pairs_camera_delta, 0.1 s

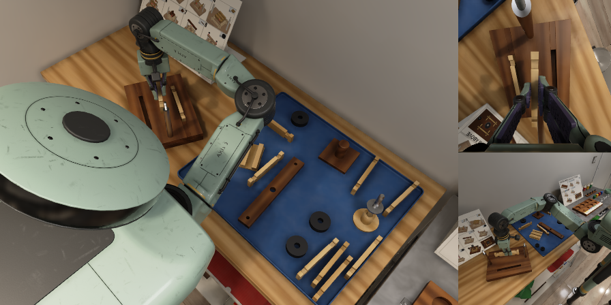R -215 -190 1247, -1 57 82, -98 16 -12, 11. Base. Camera 1046, 2 -57 -82

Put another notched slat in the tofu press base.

position x=-41 y=+21 z=+10 rotation rx=+0.1 ry=-3.6 rz=-4.2 grip=-11 | base forward=+0 left=+0 turn_left=+0.0
